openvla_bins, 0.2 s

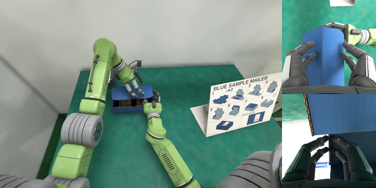R 56 -3 754, -4 -71 70, -100 -2 -7, 2, tips 19 -7 147, 18 10 146, -18 9 147, -18 -8 147. L -12 -32 677, 51 57 65, 8 72 -69, 70, tips 18 43 146, 18 -43 147, -18 -43 147, -18 42 146. Base. Camera 722, 0 -60 -80

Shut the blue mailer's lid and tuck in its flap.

129 130 125 127 129 127 20 128 123 128 128 132 128 128 131 128 128 123 128 127 128 129 127 127 128 142 128 128 128 128 128 128 128 128 128 128 128 128 128 128 128
